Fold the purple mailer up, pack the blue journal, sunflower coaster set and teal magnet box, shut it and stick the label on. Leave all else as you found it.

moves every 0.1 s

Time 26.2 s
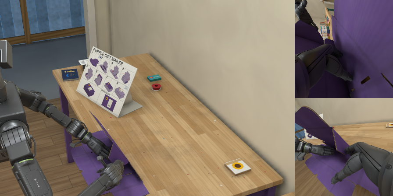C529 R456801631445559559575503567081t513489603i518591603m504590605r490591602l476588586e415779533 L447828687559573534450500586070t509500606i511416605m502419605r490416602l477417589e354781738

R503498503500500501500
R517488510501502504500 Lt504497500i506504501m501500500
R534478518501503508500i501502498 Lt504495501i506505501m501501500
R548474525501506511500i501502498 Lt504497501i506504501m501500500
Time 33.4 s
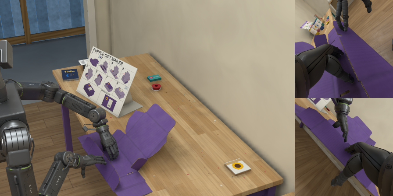C529 R436823654523596519572470562081t513485601i518592603m503595602r489595600l476593582e386807561 L449828688506600504448500585075t510504605i516415605m501418604r490416602l477417589e372767739

R507500502
Rm500503500
Rm501503500r500503498
hold
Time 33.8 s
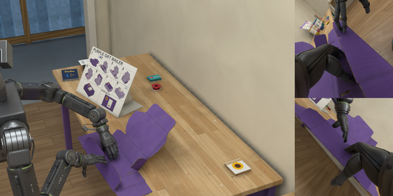C529 R436822654521596518572472563081t513485601i518592603m503594603r489595599l476592583e388807562 L449828688506600504448500585075t510504605i516415605m501418604r490416602l477417589e372767739

Rm501503500r500502499
Rr500500501
Rr500498501
hold
Rr500497501
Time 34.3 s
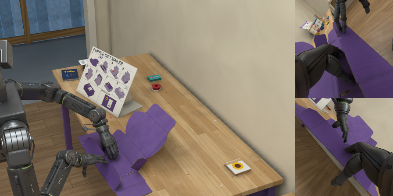C529 R437822654521596518572472563081t513485601i518593603m503594603r489595599l476592583e388807562 L449828688506600504448500585075t510504605i516415605m501418604r490416602l477417589e372767739

R506495495499500503500t500501500i500500499m501502499
R514480484499498509500
R523465473498496515500t500501501i500500499m500500501r500499501l500499501e544485486
R527457466498495519500t500501501r500499501e558476478
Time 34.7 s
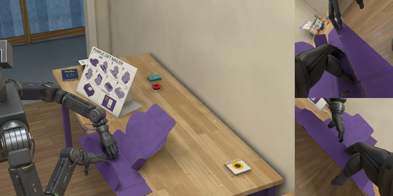C529 R440816650512598518573479565081t512486601i517589604m504594603r490592601l476592583e394806560 L449828688506600504448500585075t510504605i516415605m501418604r490416602l477417589e372767739

R527458465499495520500i500502499m499498501l500498501e563466470
R525464465500496519500e559458463
R524472467501498517500m500499500e550453459
R521480469502499516500m500499500e537453459
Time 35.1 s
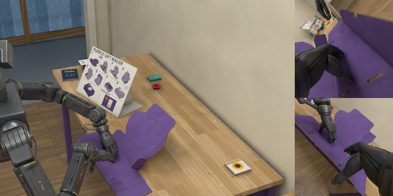C529 R447806640492598517572494569081t513487602i517588604m503593604r490593601l476590584e412795551 L449828688506600504448500585075t510504605i516415605m501418604r490416602l477417589e372767739

R519489471503501514500e524457461
R515500473505504512500e508465463
R512513475507509510500e492477467
R509527476509514509500e477491472
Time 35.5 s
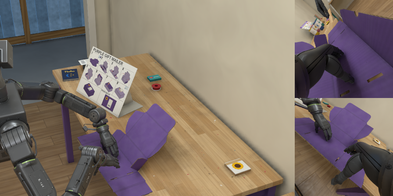C529 R452806632481595523576500565081t513487602i517588604m503592604r490593601l476590584e417784540 L449828688506600503448500585075t510504605i516415605m501418604r490416602l477417589e372767739

R507536478510518508500e469501478
R507538482509518506500
R511533488507516504500
R521523499
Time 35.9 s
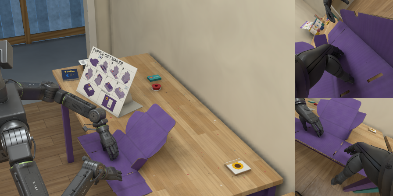C529 R454817627479591535586500551081t513487602i517588604m503592604r490593601l476590584e408785534 L449828688506600503448500585075t510504605i516415605m501418604r490416602l477417589e372767739

R531514509502506501500
R539507518
R542503523
R540501528
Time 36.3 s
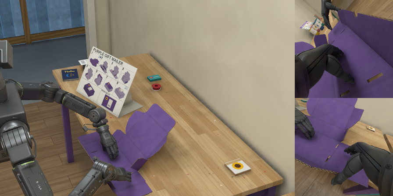C529 R464819631479591537588500548081t513486602i517588604m503592604r490593601l476590584e412788541 L449828688506600503448500585075t510504605i516415605m501418604r490416602l477417589e372767739

R533500533
R524500540t500501501
R512500545
R498500545
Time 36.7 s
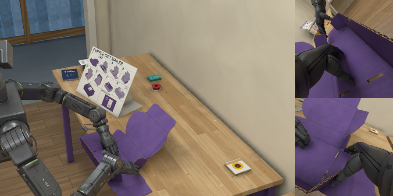C529 R472819644479591537588501548081t512486602i517589604m503592604r490593601l476590584e419792554 L449828688506600503448500585075t510504605i516415605m501418604r490416602l477417589e372767739

R488499540t501502501
R485499530
R487500520t503503501i501504498
R491500512i501504498
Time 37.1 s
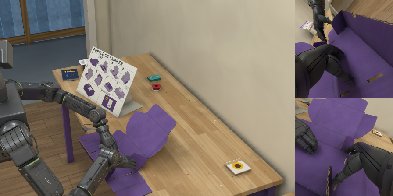C529 R468819653480591537588500548081t511488602i517589604m503592604r490593601l476590584e419795562 L449828688506600503448500585075t510504605i516415605m501418604r490416602l477417589e372767739

R495499500501500499500i501504497
R501495478503500496500t503501500i501505497
R506492457504500493500i501505496
R509493441505499490500t502499499i501504497
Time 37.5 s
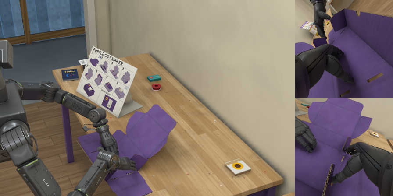C529 R469818646484590539588495548081t514490603i518592603m503592604r490593601l476590584e418794557 L449828688506600503448500585075t510504605i516415605m501418604r490416602l477417589e372767739

R510497435506498489500t501498499i500500499
R511502433506497488500t499498499i500499501
R511504440506497489500t498498500
R508503459
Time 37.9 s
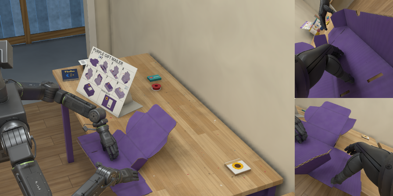C529 R472818629492589544585483549081t514488602i518592603m503592604r490593601l476590584e411786538 L449828688506600503448500585075t510504605i516415605m501418604r490416602l477417589e372767739

R505502478
hold
hold
R500500499
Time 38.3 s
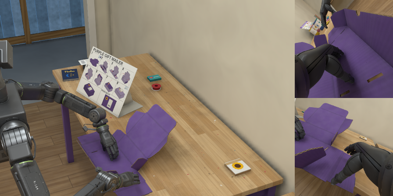C529 R474818624495589546584479550081t513487602i518592603m503592604r490593601l476590584e410783533 L449828688506600503448500585075t510504605i516415605m501418604r490416602l477417589e372767739

hold
hold
R489503485504499494500
R478506469507498488500
R468511459511497484500
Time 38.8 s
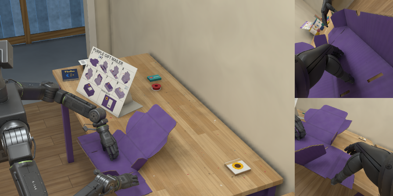C529 R472819620498587549583474549081t513487602i518592603m503592604r490593601l476590584e407781529 L450828688506600503448500585075t510505605i516415605m501418604r490416602l477417589e372767739

R463515458512497481500
R461522462513497480500
R460528467513497479500
R461538473513497479500
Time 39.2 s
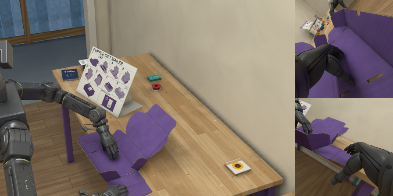C529 R462824608514579560574451547081t513487602i518591603m503592604r490593601l476590584e397770518 L449828688506600503448500585075t510504605i516415605m501418604r490416602l477417589e372767739

R464547479512497481500
R476554488509498487500
R491555497
R510542508502499497500
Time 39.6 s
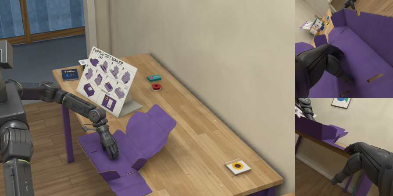C529 R454837603525569568564436542081t513487602i518591603m503592604r490593601l476590584e394776521 L449828688506600503448500585075t510504605i516415605m501418604r490416602l477417589e372767739

R524524515
R526502515
R521484511
R514469509
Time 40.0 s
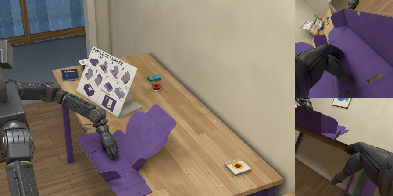C529 R461843607525567570563434541081t513487602i518591603m503592604r490593601l476590584e398781526 L449828688506600503448500585075t510505605i516415605m501418604r490416602l477417589e372767739

R510458510
R504452514500501500500
R500450520500502500500
R492451526500504501500m500501500
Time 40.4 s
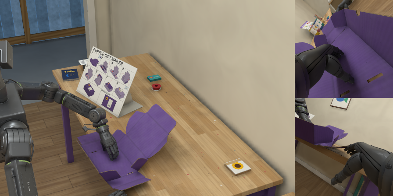C529 R463830610526568569563434541081t513487602i518591603m503591604r490592601l476590584e397777523 L449828688506600503448500585075t510505604i516415605m501418604r490416602l477417589e372767739

R487452530499504501500
R484452535496503505500
R485453539493501508500
R486457544489498510500e476545543
